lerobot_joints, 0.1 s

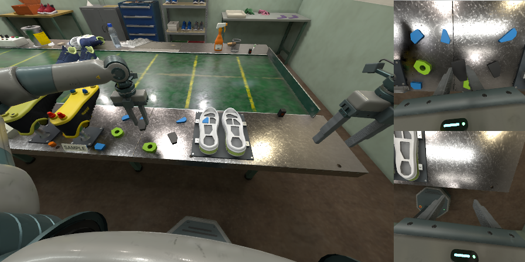R joints -45 109 58 126 -72 91 -129, 440 -392 207, 0 0 -100, 0 -100 0, 88. L joints 95 60 -96 114 -88 87 -114, 538 343 87, 0 0 -100, 21 -98 0, 41. Torso joints 714. Base. Head 8 49. Camera 131 11 549, 64 9 -76, 14 -99 0
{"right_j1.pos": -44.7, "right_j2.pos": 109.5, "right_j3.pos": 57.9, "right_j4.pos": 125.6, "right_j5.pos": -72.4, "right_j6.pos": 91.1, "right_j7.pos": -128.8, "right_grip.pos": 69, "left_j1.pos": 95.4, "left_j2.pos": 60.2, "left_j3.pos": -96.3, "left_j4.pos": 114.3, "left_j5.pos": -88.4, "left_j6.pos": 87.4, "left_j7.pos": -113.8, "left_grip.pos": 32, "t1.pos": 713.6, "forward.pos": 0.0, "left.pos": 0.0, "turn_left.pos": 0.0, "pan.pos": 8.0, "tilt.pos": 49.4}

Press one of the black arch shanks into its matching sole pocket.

{"right_j1.pos": -44.4, "right_j2.pos": 109.5, "right_j3.pos": 58.0, "right_j4.pos": 125.4, "right_j5.pos": -72.1, "right_j6.pos": 91.4, "right_j7.pos": -128.9, "right_grip.pos": 69, "left_j1.pos": 97.2, "left_j2.pos": 51.1, "left_j3.pos": -96.5, "left_j4.pos": 114.6, "left_j5.pos": -86.3, "left_j6.pos": 87.3, "left_j7.pos": -107.1, "left_grip.pos": 23, "t1.pos": 710.6, "forward.pos": 0.0, "left.pos": -0.2, "turn_left.pos": 0.0, "pan.pos": 7.9, "tilt.pos": 49.4}
